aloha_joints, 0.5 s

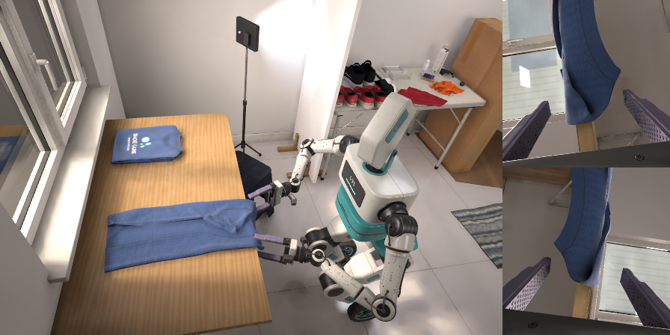R joints 27 50 -61 121 -45 -39 2, 553 -116 748, 93 37 0, 0 0 100, 109. L joints 18 41 -47 118 -38 -32 -13, 567 105 740, 93 -37 -1, -1 0 -100, 113. Torso joints 128. Base. Camera 791 898 1951, -16 -72 -68, -98 18 5
[0.307, 0.715, -0.819, 2.055, -0.659, -0.554, -0.229, 0.89, 0.474, 0.875, -1.057, 2.115, -0.777, -0.683, 0.035, 0.85, 0.128, 0.000, 0.000, 0.000]

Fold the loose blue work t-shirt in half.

[0.333, 0.698, -0.828, 2.028, -0.645, -0.550, -0.238, 0.89, 0.490, 0.855, -1.060, 2.092, -0.762, -0.677, 0.023, 0.85, 0.128, 0.000, 0.000, 0.000]
